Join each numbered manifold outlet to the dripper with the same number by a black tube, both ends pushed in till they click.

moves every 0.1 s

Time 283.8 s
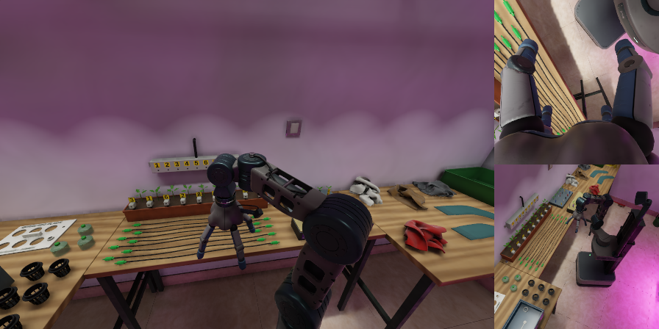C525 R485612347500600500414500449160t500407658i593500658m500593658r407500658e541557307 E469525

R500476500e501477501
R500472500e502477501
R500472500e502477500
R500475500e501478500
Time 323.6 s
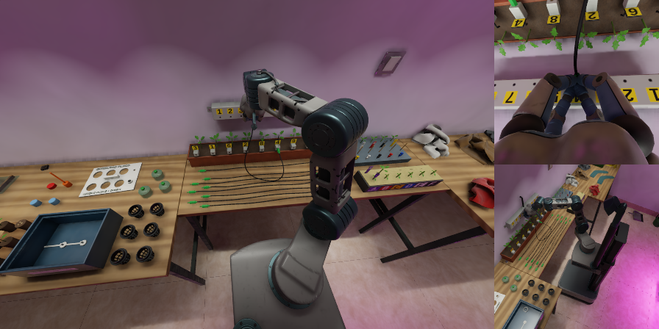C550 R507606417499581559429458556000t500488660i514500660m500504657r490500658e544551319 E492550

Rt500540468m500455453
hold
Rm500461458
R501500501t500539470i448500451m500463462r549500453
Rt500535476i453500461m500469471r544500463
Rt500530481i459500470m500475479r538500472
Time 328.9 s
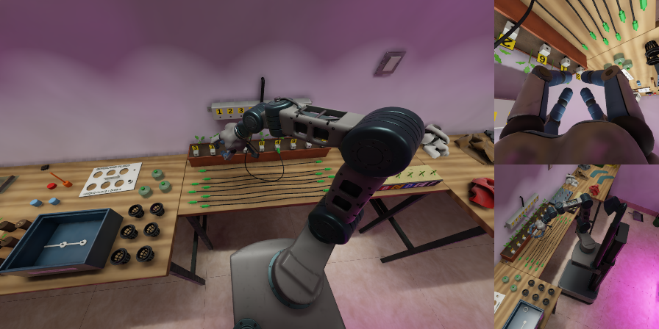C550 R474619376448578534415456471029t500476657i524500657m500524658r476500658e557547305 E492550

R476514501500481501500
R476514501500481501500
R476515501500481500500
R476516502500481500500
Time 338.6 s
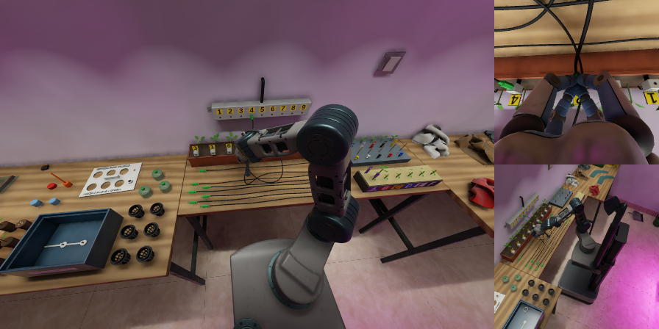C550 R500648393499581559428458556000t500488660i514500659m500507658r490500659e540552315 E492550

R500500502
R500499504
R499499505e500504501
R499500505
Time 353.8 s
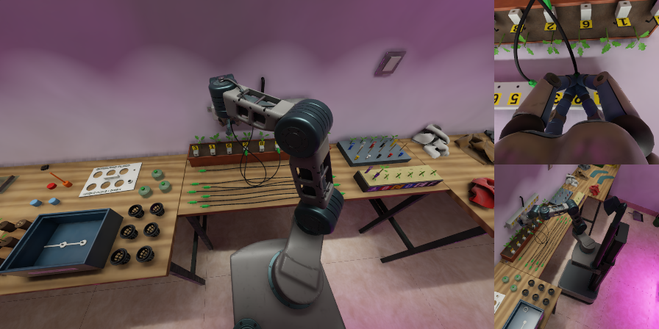C550 R482607410498580560427458554000t500488659i514500659m500507657r491500659e530553322 E492550

Rt500534475i455500462m500461465r543500462
Rt500530481i461500471m500467474r537500471
Rt500526484i466500476m500472479r532500476
hold
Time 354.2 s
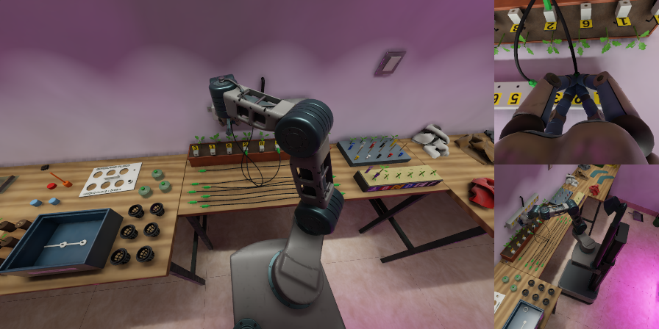C550 R482607410498580560427458554001t500488660i514500659m500507657r491500659e530553322 E492550

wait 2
Rt500527483i464500475m500469478r534500475
Rt500528482i463500473m500468476r535500473
R500499501t500529481i462500472m500467475r536500472
R500498503499500500500i461500471m500466474r537500471
R500498505t500531480i460500469m500465472r539500469
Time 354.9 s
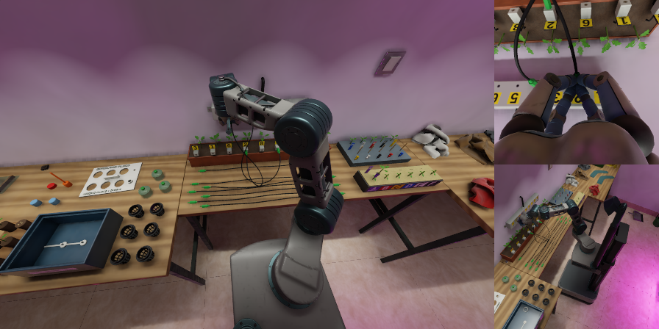C550 R482606411498580560427458554001t500488660i514500659m500507657r491500659e530553322 E492550

R500499506t500531479i459500468m500464471r540500468
R500500506
R500500506
R499500506
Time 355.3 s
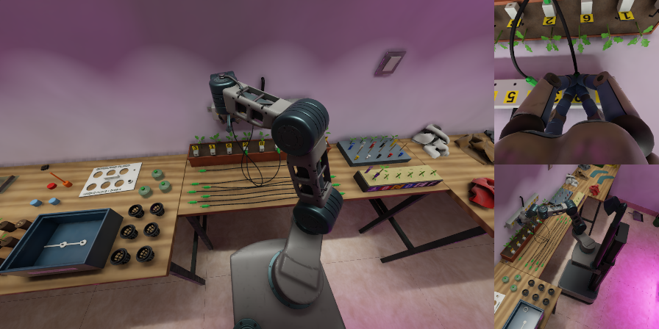C550 R482606414498580559427458554000t500488659i514500659m500507657r491500659e529554324 E492550

R499500505
R499499506t500533477i457500465m500462468r542500465
R499499507t500537473i452500458m500458461r546500458
R499499508t500540469i449500451m500454454r549500450
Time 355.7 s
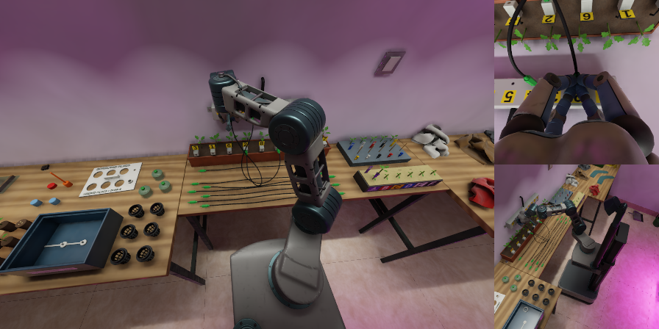C550 R482606416498581559427459555000t500488660i514500659m500507657r491500659e527554325 E492550

R500500500500500500500t500544462i445500441m500451444r553500440
Ri445500440m500451444r553500439
Rm500451444
R500499499501500501500
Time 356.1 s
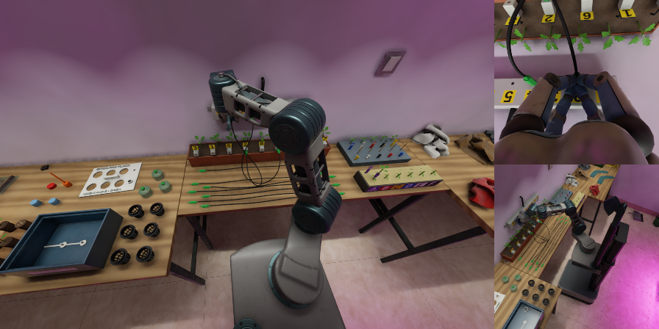C550 R482607415498581559427459555000t500488659i514500659m500506656r491500659e527554325 E492550

hold
hold
hold
Rt500542466i447500446m500453451r551500446
R499499502502499500500t500538471i451500455m500458459r547500455
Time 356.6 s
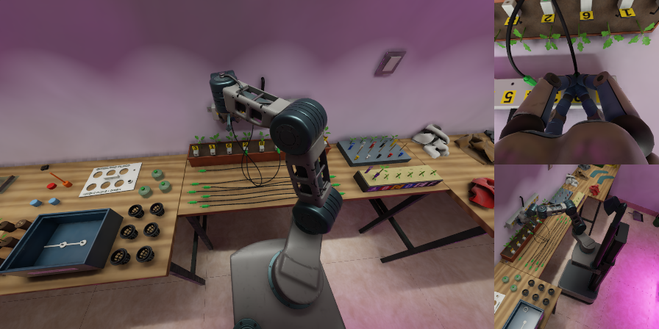C550 R482606415498581559427458555000t500488659i514500659m500506656r491500659e528554325 E492550

R499499504503499500500t500536474i453500459m500459463r545500459
R499499506504500501500t500539469i449500452m500456456r549500451
R499499508504500501500t500543464i446500444m500452448r552500443
R499499509504500501500t500544461i445500439m500451443r553500438
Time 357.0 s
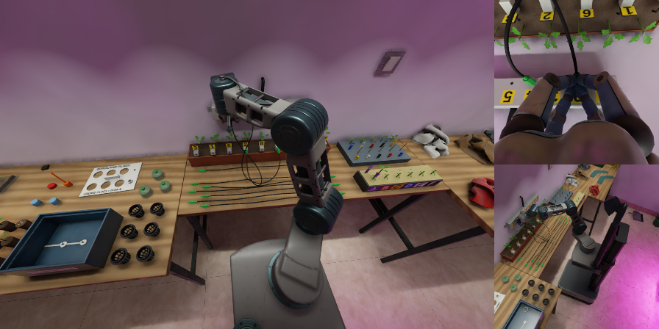C550 R482607416498579562427456553000t500488659i514500659m500506656r491500659e528554325 E492550

R498499512505500501500
R498499513t500544462m500451444
R499499514
R499499513
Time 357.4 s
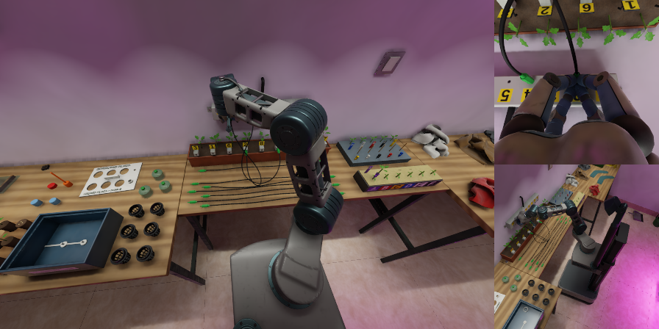C549 R481606418497577563427455552000t500488659i514500659m500506656r491500659e528554325 E492550

R499499515
hold
R499502503500500500500
R500501503502500501500
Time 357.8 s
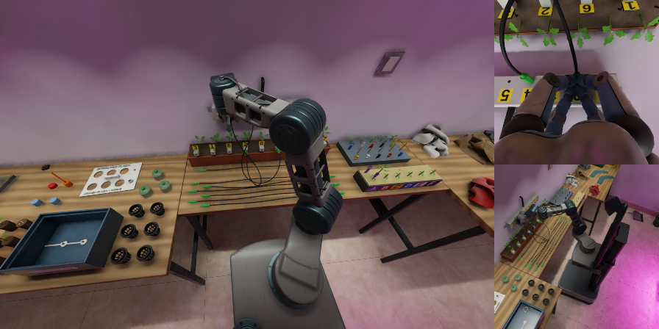C550 R481606417498578562427456552000t500488659i514500659m500506656r491500658e528554325 E492550

hold
hold
hold
hold
R500499502502500500500t500543464i445500440r553500440
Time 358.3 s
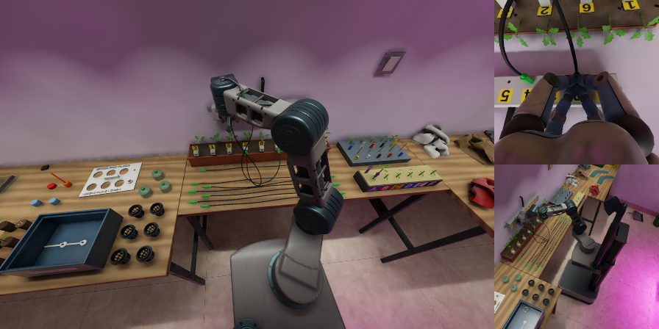C550 R481606417497577563427455552000t500488659i514500659m500506656r491500658e529554325 E492550

R501499501t500535472i453500456m500460460r544500456
Rt500512489i479500483m500487487r517500484
R501499500t500492497i505500497m500513500r490500498
R501499499t500488499i510500499m500517502r485500500
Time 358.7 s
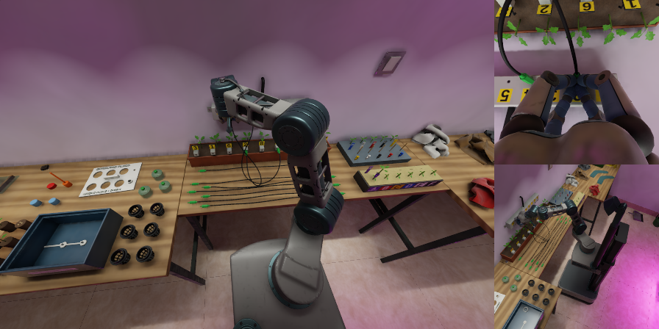C550 R482607417497576565427454551004t500486657i515500657m500508654r490500656e529554324 E492550

R501498496t500488500i511500500
R501493493t500491501i511500501m500512503r489500502
R501488490t500498500i504500500m500510502r492500501
R502488481t500501500i499500500r496500500
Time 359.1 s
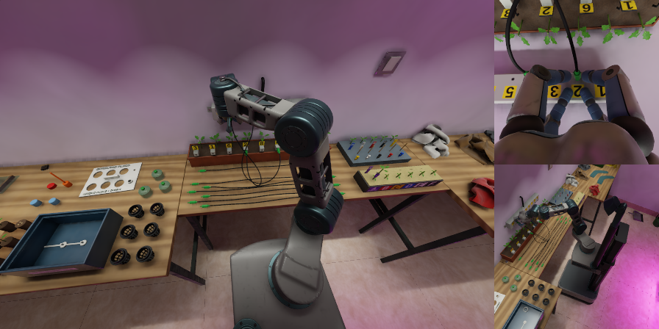C550 R482604414497576565427454551030t500474657i526500657m500523657r476500658e530553322 E492550

R503491473t500502500i498500500m500501500r499500500
R504497466r501500500
R504503460m500498500r502500500
R504505457
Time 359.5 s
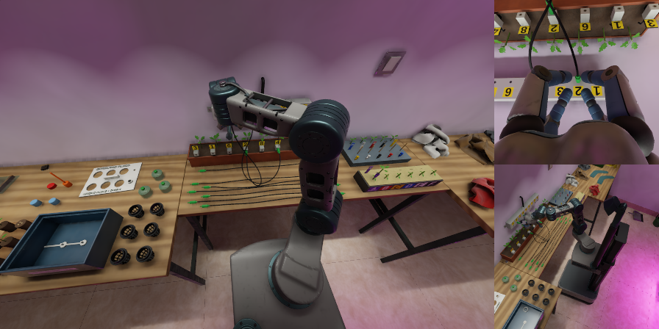C550 R483602400497576565427454550030t500476657i524500657m500525657r475500657e536549314 E492550

R504506457m500499500
R504506460
R504505466
R502503480
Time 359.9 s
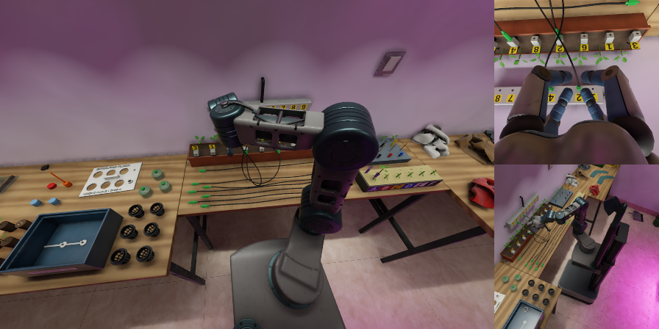C550 R485604383496576565427453550029t500476657i524500657m500524658r476500657e544547308 E492550

R500501493
hold
hold
R492507496t500504500i496500500m500495500r505500500
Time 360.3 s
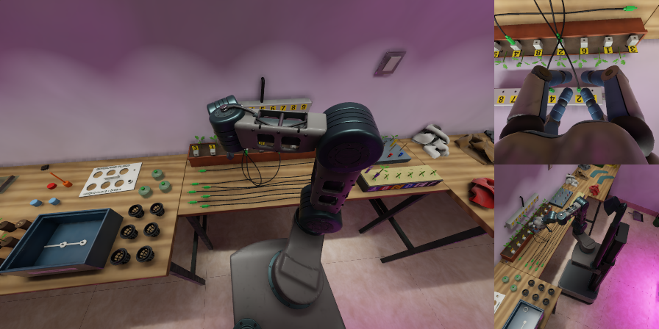C550 R485604381497576565427454551029t500476657i524500657m500524658r476500657e544547307 E492550

R483514492
R474521488499499500500t500504500i496500500m500495500r505500500
R469526487499498500500t500504500i495500500m500495500r505500500
R467533490499498500500t500504500m500495500r505500500
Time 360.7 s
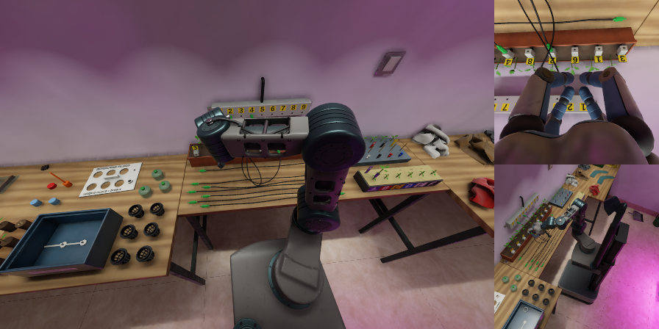C550 R475613377496577564427454550019t500480657i520500657m500519658r482500657e536548309 E492550

R467538497499498500500t500504500i495500500m500495500r505500500
R470542505t500505500i495500500m500495500r505500500e467514507
R474543512499499500500t500505500i495500500m500495500r505500500e469517509
R477544515499498500500t500505500i495500500m500495500r505500500
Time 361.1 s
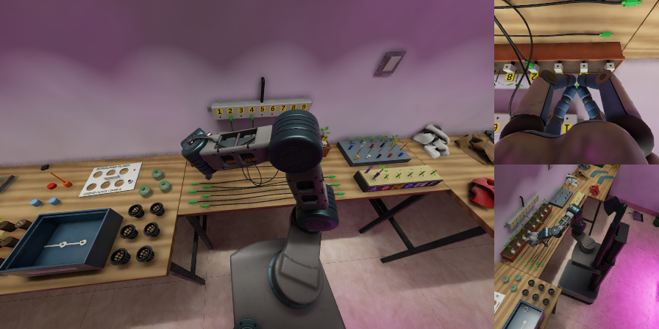C550 R462630378496577563425456550008t500486657i514500657m500513658r487500658e521554312 E492550

R477544516t500505500i495500500m500494500r505500500
R480543516t500505500i495500500m500494499r506500499
R484540516500499501500t500506500i494500500m500494499r506500499
R489537516t500503499i497500499m500495498r504500498
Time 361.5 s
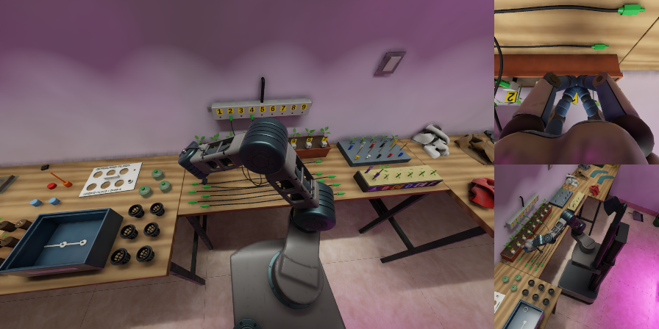C550 R454649385495578563425456549003t500489659i512500659m500511659r489500659e509562317 E492550

R493534516t500506497i492500496m500490496r509500496
R496530516t500507496i491500495m500489495r510500495
R499527515t500507497i491500496
R500526512
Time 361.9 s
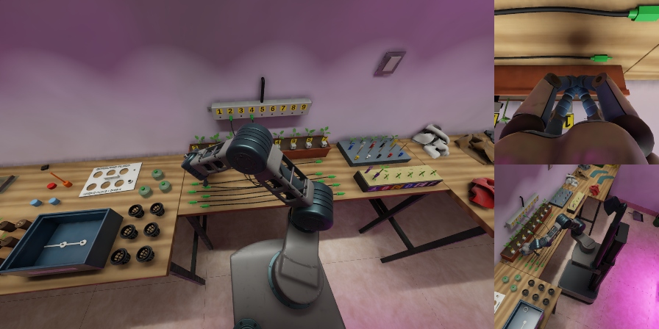C550 R451662391495578563425456549002t500490659i511500659m500510659r489500659e502569323 E492550

R499524510
R499520507t500506497i492500496
R500515504m500491495
R501512501r509500496
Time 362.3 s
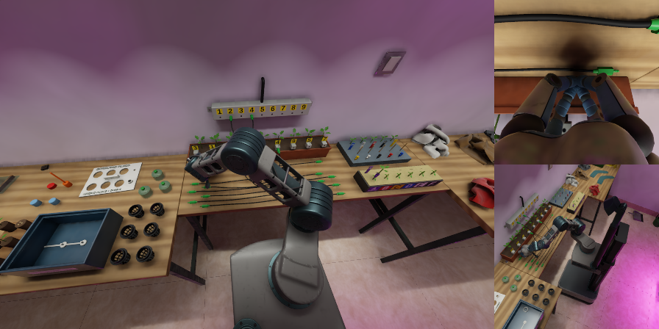C550 R451671395494578563425456548002t500490659i511500659m500510659r489500659e498574326 E492550

R500510498t500505497e499507500
R501506493i493500496e501503496
R502501488t500512493i483500490m500481489r519500489e502499494
R502501484t500527481i462500470m500460468r540500468e501496492
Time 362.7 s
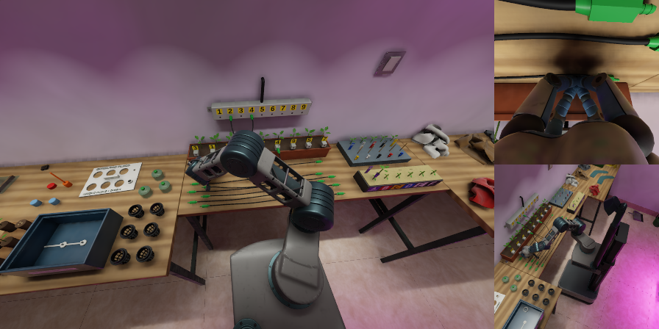C550 R451674392494578563425455548001t500490658i510500658m500510659r490500659e498575324 E492550

R502500484t500539467i449500446m500447443r553500443e501497491
R501493488t500538467i449500445m500447442r553500442
R501486493t500534474i453500455m500451453r549500453
R500478498t500535472i452500452m500450450r550500450
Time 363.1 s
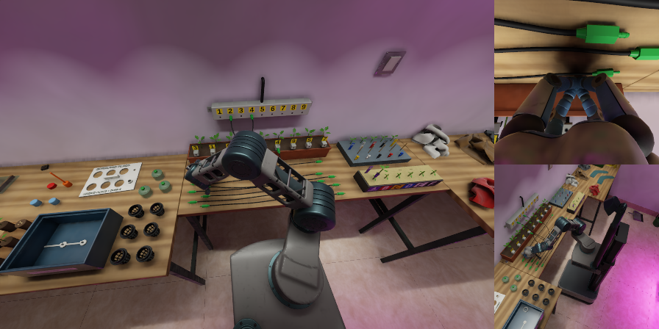C550 R452671387494578563425455548000t500492657i509500657m500508658r491500658e499573321 E492550

R500475502t500537468i449500445m500448442r552500442
R500482502t500539466i448500442m500446439r554500439
R500493501
hold
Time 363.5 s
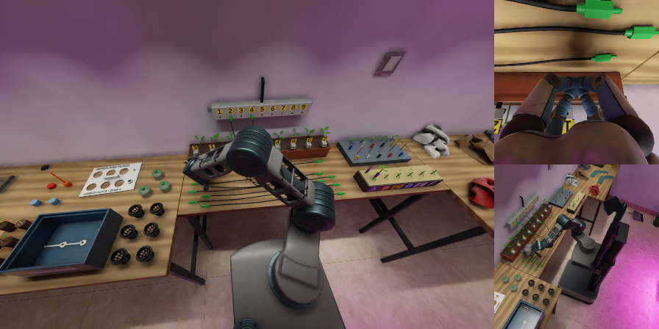C550 R452664387494578563425455548000t500492657i509500657m500508658r491500658e502569321 E492550

Rt500535471i452500450m500450448r550500448
R500499500500499500500t500532475i455500456m500453454r547500454
R499493496500496500500t500521483i467500471m500465469r535500469
R499486491500492500500t500500495i493500491m500493490r507500490
